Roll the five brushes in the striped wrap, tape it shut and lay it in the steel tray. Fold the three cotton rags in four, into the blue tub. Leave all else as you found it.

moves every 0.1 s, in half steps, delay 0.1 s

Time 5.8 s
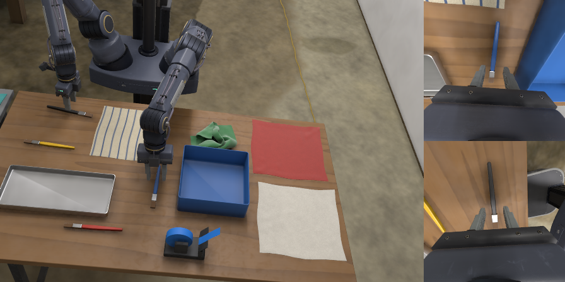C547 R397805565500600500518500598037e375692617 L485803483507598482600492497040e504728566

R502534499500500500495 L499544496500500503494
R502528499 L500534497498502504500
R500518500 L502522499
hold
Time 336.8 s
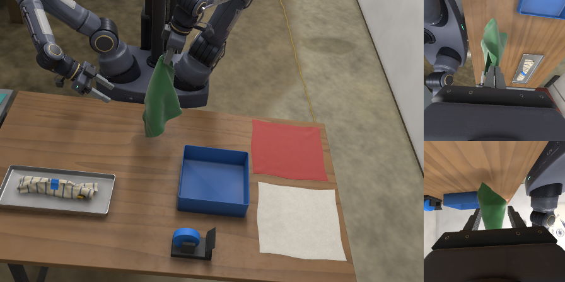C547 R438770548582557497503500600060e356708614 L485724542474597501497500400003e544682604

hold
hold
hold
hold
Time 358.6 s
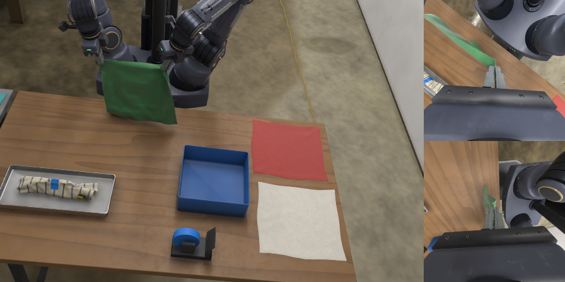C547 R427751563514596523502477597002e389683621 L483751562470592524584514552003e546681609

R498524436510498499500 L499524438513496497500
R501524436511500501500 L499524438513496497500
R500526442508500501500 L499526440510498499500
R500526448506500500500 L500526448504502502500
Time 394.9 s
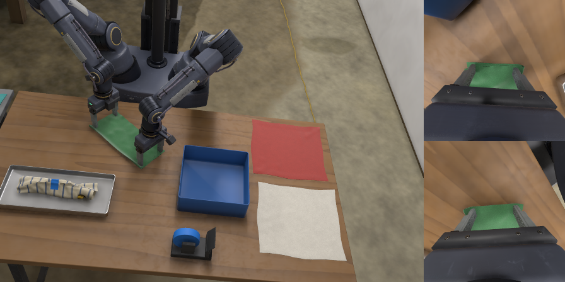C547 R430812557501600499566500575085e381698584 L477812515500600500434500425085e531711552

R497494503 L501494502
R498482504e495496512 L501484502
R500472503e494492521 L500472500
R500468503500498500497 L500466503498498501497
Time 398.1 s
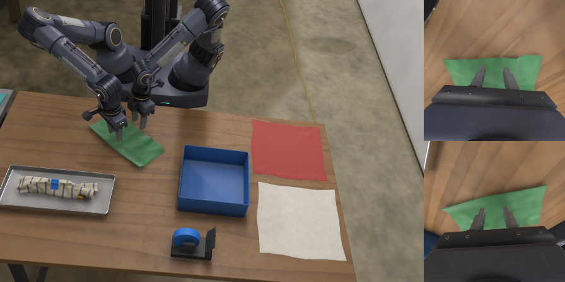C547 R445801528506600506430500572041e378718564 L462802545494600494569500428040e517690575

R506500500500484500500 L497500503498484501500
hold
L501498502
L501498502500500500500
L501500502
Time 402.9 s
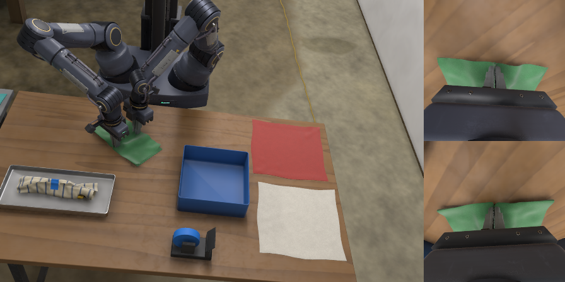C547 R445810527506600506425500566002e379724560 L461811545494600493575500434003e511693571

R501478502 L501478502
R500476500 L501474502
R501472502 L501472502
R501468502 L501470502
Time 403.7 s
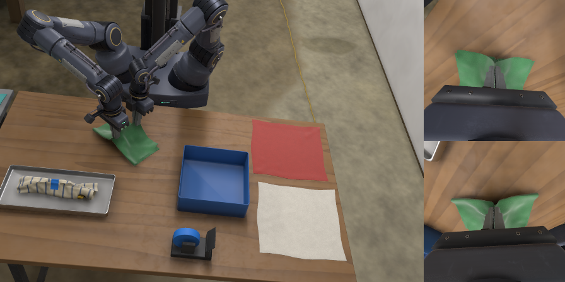C547 R445798527506600506425500566002e378718564 L461798545494600493575500434003e517689576

R501484502 L501484502
L501492502
hold
hold
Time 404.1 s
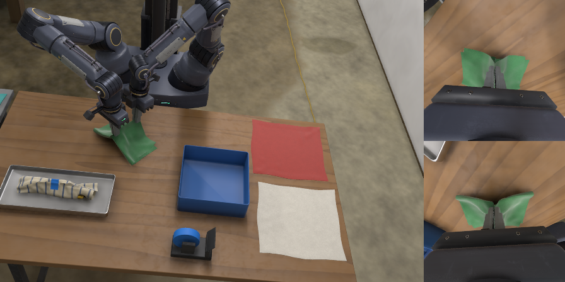C547 R445796527506600506425500566002e378718565 L461797545494600493575500434003e518689577

hold
hold
hold
R501500502
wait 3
R501502502 L501502502
R501506502 L501506502
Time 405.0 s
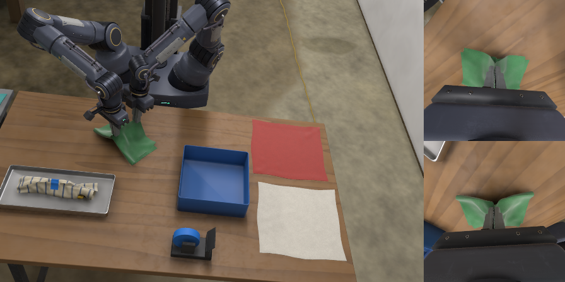C547 R445797527506600506425500566002e378718564 L461797545494600493575500434003e518689577

R501510502 L501512502
R501514502 L501516502
R500518503 L501518502
R500522503 L500520503
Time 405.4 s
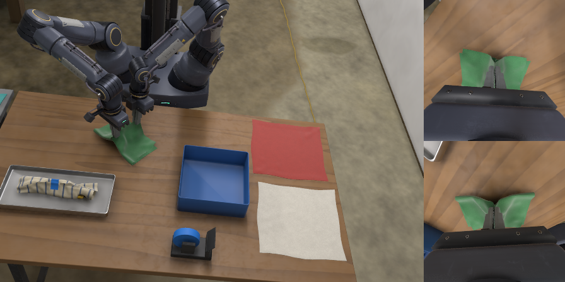C547 R445800527506600506425500566002e378719563 L461800545494600493575500434003e516690575

R500524500 L500522503
R501522502 L501522502
R501520502 L501520502
R501518502 L501518502
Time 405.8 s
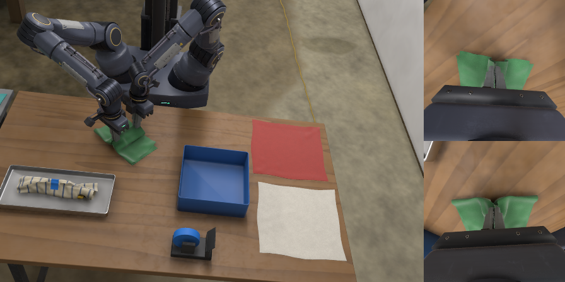C547 R445805527506600507425500566002e379721562 L461805545494600493575500434003e514691573

R501516502 L501518502
R501514502 L501516502
R501514502 L501514502
R501514502 L501514502
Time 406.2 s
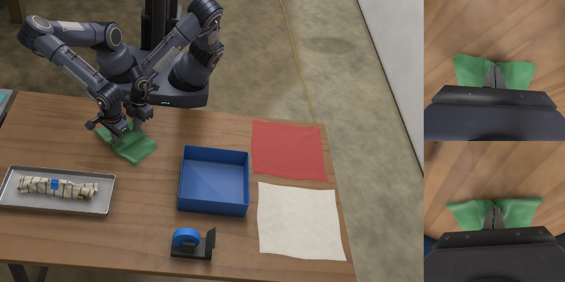C547 R445809527506600506425500566002e379723561 L461808545494600493575500434003e512693572

R498512501 L501512502
R498508501 L501506502
L501502502
hold
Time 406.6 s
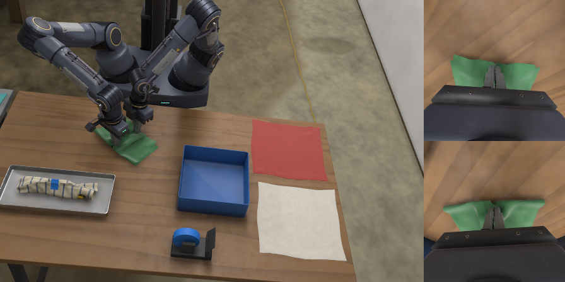C547 R445810527506600506425501566002e379723560 L461811545494600493575500434003e511693571

hold
hold
R498506501500500500514 L500498503500500500514
R498506501500500500510 L500498503500500500509
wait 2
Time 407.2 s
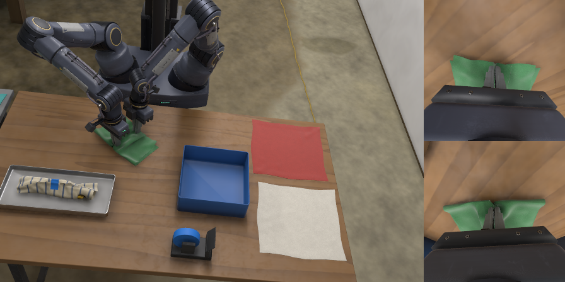C547 R445810527507600506424501565002e378724560 L461811545494600493575500434003e511693571

hold
R501496502498500501497 L501498502
hold
hold
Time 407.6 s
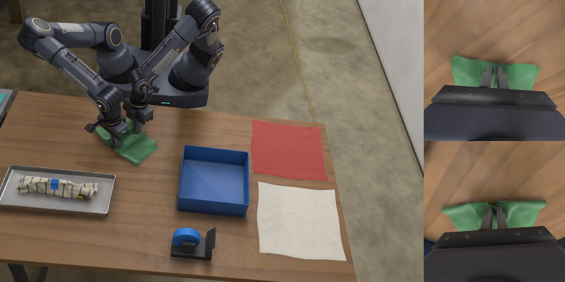C547 R445811527506600506424501566010e379723560 L461811545494600493575500434011e511693571

R500498503500500500514 L500498500500500500512
hold
R501496502500500500525 L501496502500500500524
R501492502 L501492502
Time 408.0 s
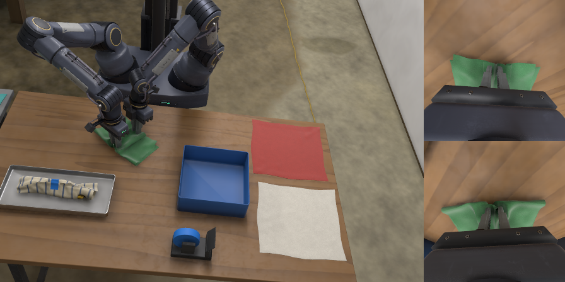C547 R445810527506600506425501566031e379723560 L461810545495600494575500434012e511693571

R500482500500502500509 L503482503500502500529
R498466501500504500500e497490508 L503466503500504500500
R497454500500506500505 L505454503500506500510
R497450500500506500500 L507452502500506500500
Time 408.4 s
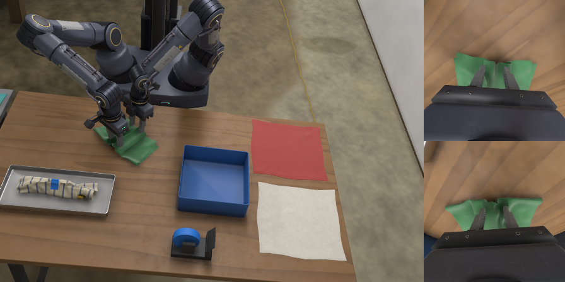C547 R444804527507600506426501568045e378721563 L461804545494600494573500432045e515691574

R493462501501510502503 L507462502500510500500
R491480502501520502500 L508480501500520500500
R488492505498526501503 L514492498499526498505
R485494507498528501500 L519496497500528497500
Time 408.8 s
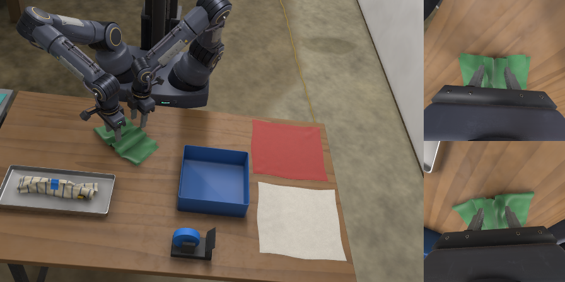C547 R442799527506600505436500577051e377716566 L463799545494600494564500423050e520689575

R481494511498528501503 L523494496502528499503
R479496513500528503500 L525496492500528500500
R476496515501528502503 L528496492500528500503
R476496515500528500500e485490523 L528496492502528499500
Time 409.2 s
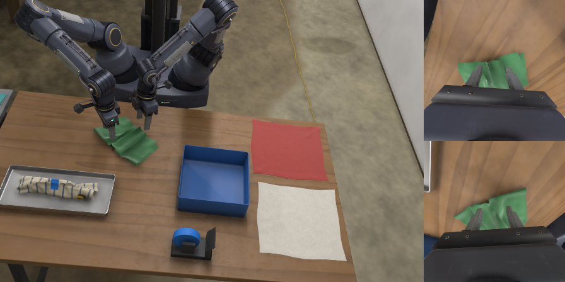C547 R437798529506600503456500590057e376712571 L469798543494600497544500410056e526690575

R476498518498528501503 L528498492500528497503
R477498517498528501500 L525498489499528498500
R480498517498528501503 L524498488500528500503
R483498517501528502500 L521498487502528499500
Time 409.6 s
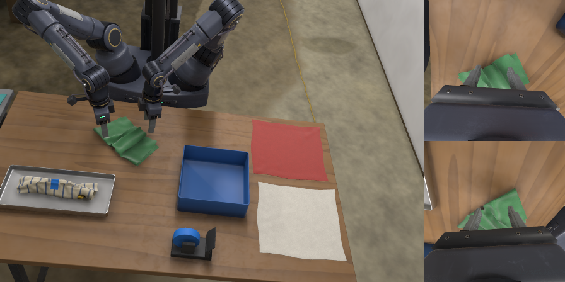C547 R433798532506600501474500596063e373708577 L474797541494600498526499403062e531691574

R487498516501528502500 L517498489500528497503
R491498518498528501500 L511498488499528498500
R496498517498528501505 L505500490500526500500
R500500518501528502500 L501500489502522499500
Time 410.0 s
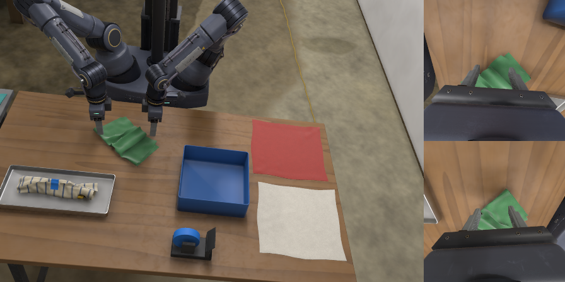C547 R430797536505600500495500600068e374704582 L476797538495600499505500400065e533693572

R506500519501530502500 L497502484500520497505
R507502520501532502500 L496502483499518498500
R508502522500530503505 L494502481499518498500
R512504524500530503500 L490504479499520498500
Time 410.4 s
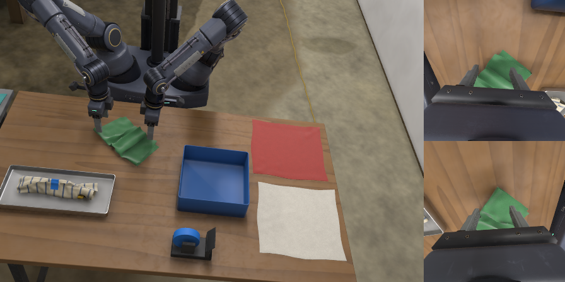C547 R432798540504600499518500598073e377701583 L475798534496600500491500400070e532695568

R512506524501530502500 L489506478499520498505
R514506525501530502500 L491506477499518498500
R514506525501530502505e509496498 L491506477499518498500
R514504522501530502500 L490506479499518498500
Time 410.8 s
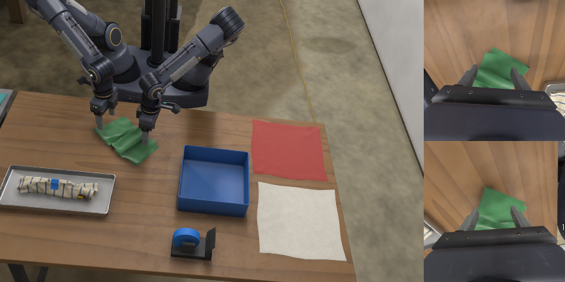C547 R434800545502600499540500592078e379699584 L473799529497600500476499403075e530699564

R514504522501530502500 L487506479499520498505
R513504521501530502500 L489506481499520498500
R510506518501530502505 L491504484499518498500
R510504515498528501500 L494504487499518498500
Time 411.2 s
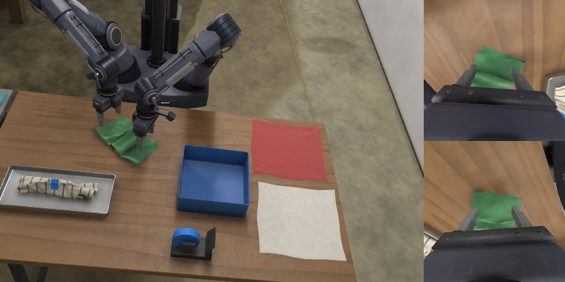C547 R437801549501600500560499580083e382697583 L470801524499600500462499407080e528702560

R508502512498528501500 L495502491499518498505
R505500509501530502500 L498502494499518498500
R502500506501524502500 L497500497500514500500
R503500503 L500500500500508500500
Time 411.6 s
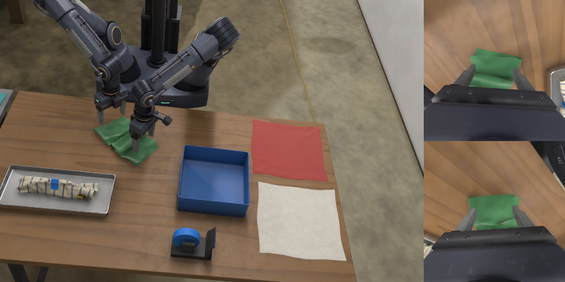C547 R438801550500600500575500566083e385696584 L470802522500600500451500413085e528704558

R501500502500502500503
hold
hold
hold
hold
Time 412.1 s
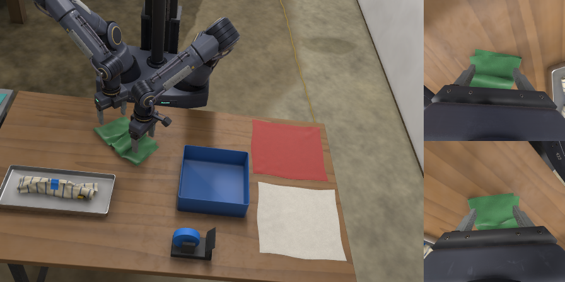C547 R438802550500600500576500565084e385696583 L470802522500600500450500414085e528704558

hold
hold
R509504511500502500493 L506504510500498500493
R518512521 L513512521500496500500
R526522530500502500500 L522520532500494500500
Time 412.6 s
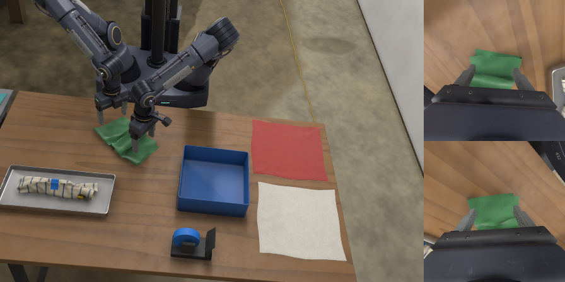C547 R439802552500600500577500564086e386696582 L470803524500600500451500413085e528703559

R529526534500504500500 L527526538500494500500
R526526530500504500493 L523528533500496500493
R521526524 L516526525500496500500
R512522514500502500493 L509522513500496500493
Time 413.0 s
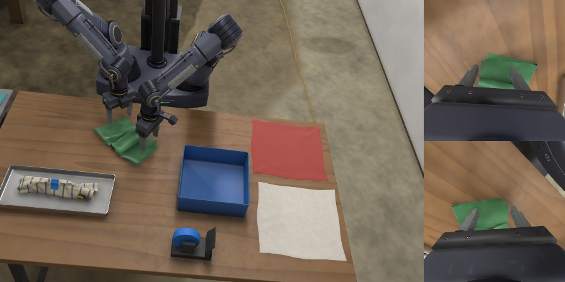C547 R445808558500600500578500563072e391697577 L475808530500600500454500411071e530702560

R504518505e502514480 L504516505
R500514503500500500493 L500512503500500500493
R500508503 L500510503
R501504502499500498493 L500504503500502500493
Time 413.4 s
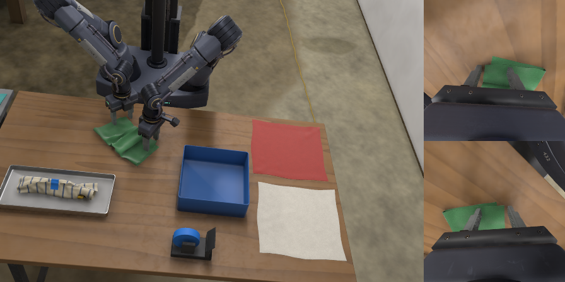C547 R446812559499600500578500562058e392699574 L476812531500600500455500411057e529703559

hold
R498502501500500500493 L500502500500500500493
R496502498 L499502498
R495502497502500499493 L499502496500500500493
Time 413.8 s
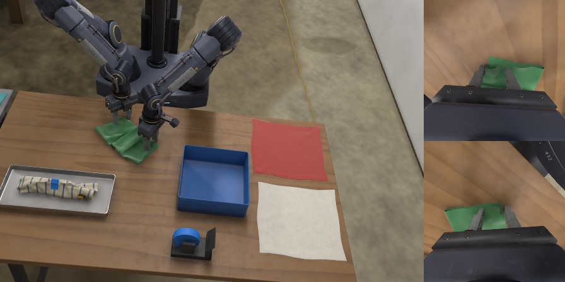C547 R446812559499600499578501562044e392699574 L476812531500600499455499411043e529703559

R493502495 L496502493
R493502495500500500493 L496500493502500499493
R490502495 L495500491
R492502497500500500493 L496502493500500500493
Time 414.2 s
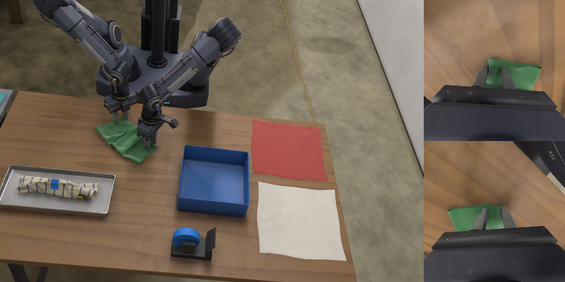C547 R444812558499600500578501562030e390699574 L475812529500600500455500411029e528704558

R495500497 L497500497
R497494500502500499493 L500494500500500500493
R498488501 L500486500
R500476500500500500493 L498474501500500500494
